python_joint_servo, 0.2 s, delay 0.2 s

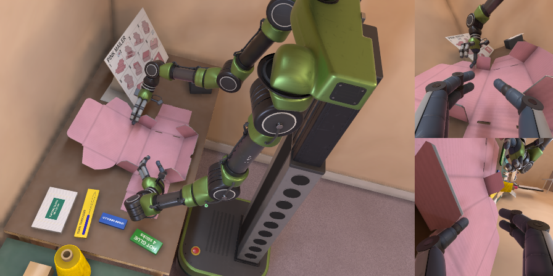R joints 9 12 65 29 -71 -109, 555 -116 101, 10 91 -40, -19 41 89, 53, tips 0 -36 145, 12 34 147, -12 34 147. L joints 13 4 55 55 -104 -61, 421 67 94, 32 -95 -7, -85 -25 -47, 33, tips 0 26 146, 12 -24 147, -12 -24 147. Torso joints 762. Base. Camera 213 877 1372, 1 -62 -79, -97 -20 14
right.servo_j([0.158, 0.213, 1.137, 0.511, -1.244, -1.904])
right.gripper.move(0.053)
right.move_thumb(0.000, -0.036, 0.145)
right.move_index(0.012, 0.034, 0.147)
right.move_middle(-0.012, 0.034, 0.147)
left.servo_j([0.227, 0.066, 0.963, 0.960, -1.809, -1.069])
left.gripper.move(0.033)
left.move_thumb(0.000, 0.026, 0.146)
left.move_index(0.012, -0.024, 0.147)
left.move_middle(-0.012, -0.024, 0.147)
torso.move(0.762)
base.move(0.000, 0.000, 0.000)

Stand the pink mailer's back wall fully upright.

right.servo_j([0.170, 0.070, 1.373, 0.490, -1.357, -1.848])
right.move_index(0.012, 0.035, 0.147)
right.move_middle(-0.012, 0.035, 0.147)
left.servo_j([0.226, 0.067, 0.959, 0.960, -1.808, -1.071])
left.gripper.move(0.034)
left.move_index(0.012, -0.025, 0.147)
left.move_middle(-0.012, -0.025, 0.147)
